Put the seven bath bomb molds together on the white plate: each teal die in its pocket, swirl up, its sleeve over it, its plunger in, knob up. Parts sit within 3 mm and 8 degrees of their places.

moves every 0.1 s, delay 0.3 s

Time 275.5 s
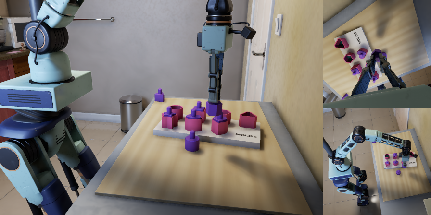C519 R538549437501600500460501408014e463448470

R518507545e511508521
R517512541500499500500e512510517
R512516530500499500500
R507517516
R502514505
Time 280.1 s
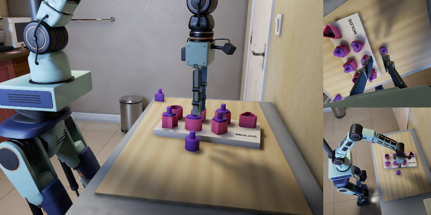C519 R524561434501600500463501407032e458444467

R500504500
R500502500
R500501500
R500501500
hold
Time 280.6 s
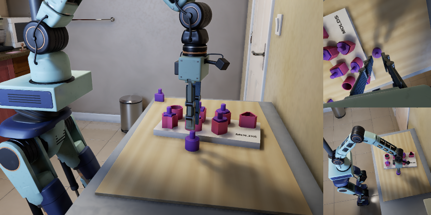C519 R522568432501600500463500407032e459446466

hold
R500501500
R501505500
R501511500501501501500
R500515500
R500516500500500500500
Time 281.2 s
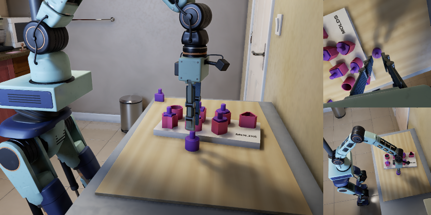C519 R522568432501600500463500407032e460446465

R500512501
R500507500
hold
hold
hold
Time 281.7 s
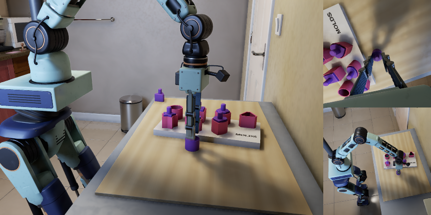C519 R522575432500600500463500407032e463449464

R500500501500500500468
hold
hold
hold
hold
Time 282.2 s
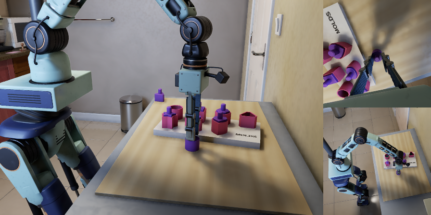C519 R522576432500600500463500407026e463449464

hold
R500496499
R500490500
R500480502500499500500
R500468504500498500500
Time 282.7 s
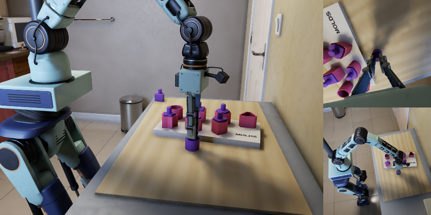C519 R522575432500600500463500407014e463449464

R498460511500497500500
R496457520500496500500
R494462531500495500500
R493471541500495501500
R491481548501494501500
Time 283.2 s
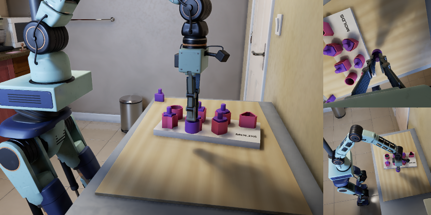C519 R521558437501600500467500406014e454441469

R490491550501494501500
R490498551501495500500
R490502552500495500500
R491506548500495500500
R492512545501496501500
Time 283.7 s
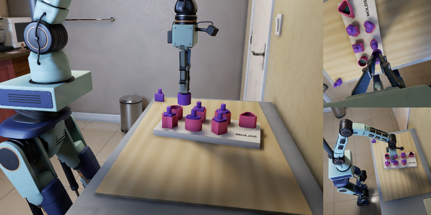C519 R516549462500600500477500403014e443433479

R494516534501497501500
R497518517
R499514505
R500509501
R500504501
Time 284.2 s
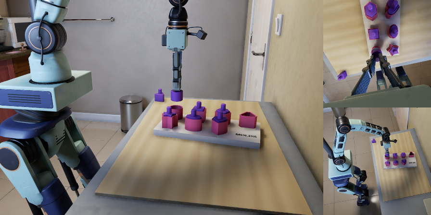C519 R513556482500600500483500401014e443433485

R499502500
hold
hold
hold
R500502500
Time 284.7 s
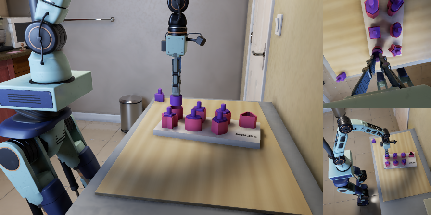C519 R512558482500600501483501401014e444434485

R500504500
R500506500
R500505500
R500505500
R500506500
R500508500
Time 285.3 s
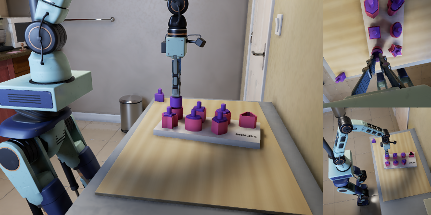C519 R512560482500600501483501401014e446434485

R500510500
R500511500
R500511500
R500508500
R499505500
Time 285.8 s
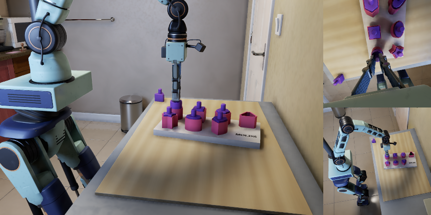C519 R512565482500600501483501401014e448436485

R500502500
R500501500
hold
hold
R500501500500500500512
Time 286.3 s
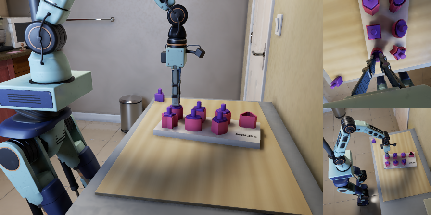C519 R512568482500600501483501401014e450437485

hold
hold
hold
R500496500
R500490500
R500483501
